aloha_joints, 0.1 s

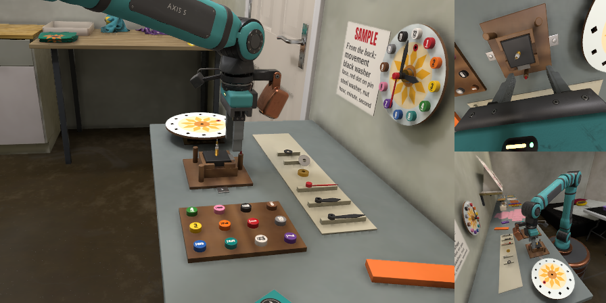R joints -27 -1 110 0 71 33, 574 256 73, 0 0 -100, 11 99 0, 64. Base. Camera 288 -531 414, 30 86 -41, 95 -31 5
[-0.463, -0.014, 1.911, -0.002, 1.239, 0.574, 0.58, 0.000, 0.000, 0.000]

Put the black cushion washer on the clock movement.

[-0.435, 0.114, 1.778, -0.002, 1.245, 0.547, 0.51, 0.000, 0.000, 0.000]
